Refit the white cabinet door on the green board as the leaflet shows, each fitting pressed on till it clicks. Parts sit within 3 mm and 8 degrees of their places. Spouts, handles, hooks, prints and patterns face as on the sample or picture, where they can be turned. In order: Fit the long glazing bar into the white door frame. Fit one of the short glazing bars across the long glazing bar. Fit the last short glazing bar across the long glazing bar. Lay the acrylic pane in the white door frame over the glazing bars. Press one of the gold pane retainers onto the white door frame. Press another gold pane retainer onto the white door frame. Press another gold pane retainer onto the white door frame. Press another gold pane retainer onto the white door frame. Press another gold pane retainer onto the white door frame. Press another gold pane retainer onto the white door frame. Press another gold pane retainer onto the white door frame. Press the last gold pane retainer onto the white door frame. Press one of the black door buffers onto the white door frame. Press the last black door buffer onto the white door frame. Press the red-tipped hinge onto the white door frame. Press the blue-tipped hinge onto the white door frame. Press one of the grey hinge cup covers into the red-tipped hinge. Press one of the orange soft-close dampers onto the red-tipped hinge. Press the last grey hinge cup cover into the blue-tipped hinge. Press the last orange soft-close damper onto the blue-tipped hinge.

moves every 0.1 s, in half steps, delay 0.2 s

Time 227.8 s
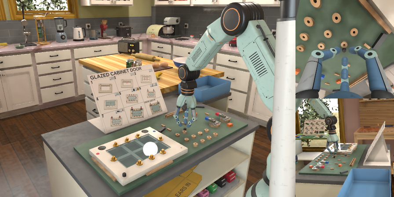C520 R546630515499600499428499570026t500479647i518511647m482510646e576508460

hold
R500504500499498498500
R500508500
R498514501
R500518500
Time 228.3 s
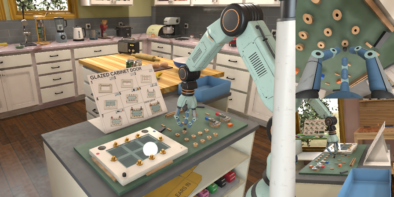C520 R546630515500600499428500569026t500479647i518511647m482510646e576509460

R500520500
R500516500t500505500i496497500m504498500
R500510500
R500506500t500505500i496497500m504498500
Rt500505500i495498500m504497500
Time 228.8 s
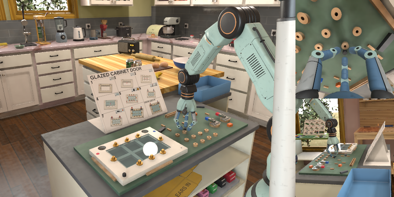C520 R546635515500600499428500569022t500481647i517509647m484510646e575511462

Rt500505500i495498500m504497500
Rt500505500i495498500m504497500
Rt500505500i495497500m505498500
Rt500502499i496497498m504498498
R500500500t500505497i492495495m508496495
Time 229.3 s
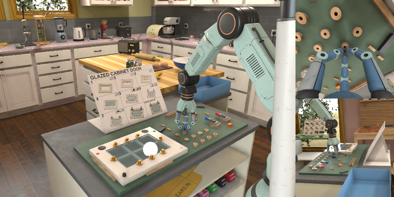C520 R546635515500600499428500569010t500488647i511507647m488507647e575511462

Rt500508495i488493492m512493492
Ri489494493m511494493
Rm510494494
hold
R500498500
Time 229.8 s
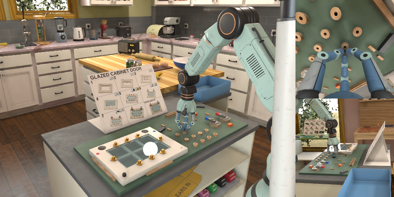C520 R546635515500600499428500569008t500489646i510506647m489506646e575511462

R500486500
R500470500
R499456498500504500500
R499450490500508500500
R491460457500514500500
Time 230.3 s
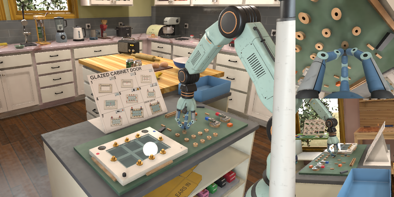C520 R546631515500600499428500569008t500489646i510506646m489506646e576508460

R484474424498522501500
R479484406498526501500
R479492400500526500500
R479500398500526500500
R477506400498524501500
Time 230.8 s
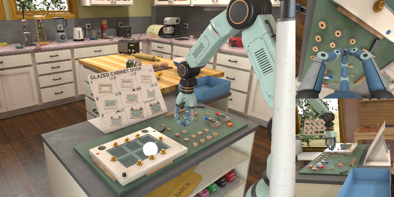C520 R542623498499600500442500581008t500489646i510506646m489506646e578499446

R479516406498524501500
R482524416498522501500
R487522437498516501500
R492514461498512501500
R497506480
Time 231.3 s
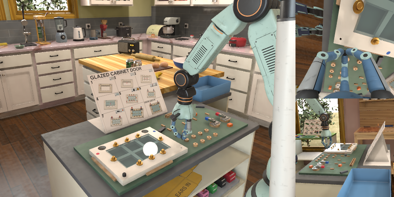C520 R537626474500600500460500592008t500489646i510506646m489506646e577496438

R498502494
hold
hold
R498506501497500497500
R498510501494500493500
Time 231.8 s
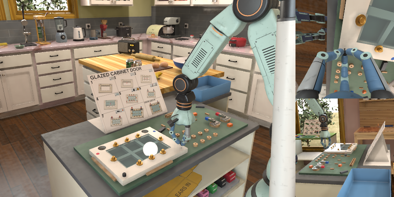C520 R536628470500600499464501593008t500489646i510506646m489506646e577496437

R496514501
R498514501
R500514500
R502514499
R500510500
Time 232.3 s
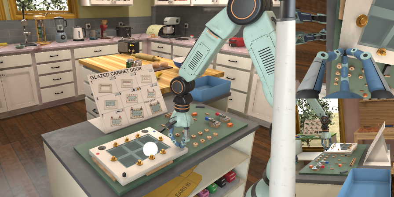C520 R536631470503600497464504593008t500489646i510506646m489506646e574498440

hold
Ri491494495m511496495
hold
Rt500506497i493495496m508497496
Rt500502499i498498499m503499499
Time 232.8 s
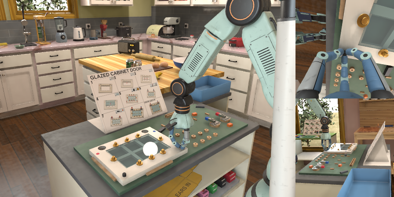C520 R536632470503600497464504593008t500489646i510506646m489506646e573499440

Rt500499500i501501500m499500500
R498500501t500497500i503502500m497501500
R500496500t500495500i504503500m496502500
R500488500
R500480500t500505500i497498500m505499500
R502480499503500503500t500505500i497497500m505499500
